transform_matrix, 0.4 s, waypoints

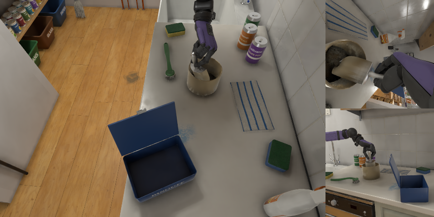R 562 400 168, 37 -43 -83, 78 63 2, 10, tips 15 34 122, 24 59 122, 6 58 122, -8 29 64, -17 31 57. Base. Camera 1107 345 710, -53 -7 -85, -10 99 -3
matrix: -0.507 0.780 0.367 0.562 0.652 0.626 -0.428 0.400 -0.563 0.023 -0.826 0.168; gripper: 0.010; thumb: 0.015 0.034 0.122; index: 0.024 0.059 0.122; middle: 0.006 0.058 0.122; ring: -0.008 0.029 0.064; little: -0.017 0.031 0.057
base: 0.000 0.000 0.000

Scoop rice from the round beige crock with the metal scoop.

matrix: -0.559 0.801 0.215 0.563 0.758 0.599 -0.260 0.396 -0.337 0.018 -0.941 0.149; gripper: 0.000; thumb: 0.017 0.053 0.114; index: 0.021 0.047 0.118; middle: 0.006 0.049 0.118; ring: -0.008 0.029 0.063; little: -0.016 0.030 0.058
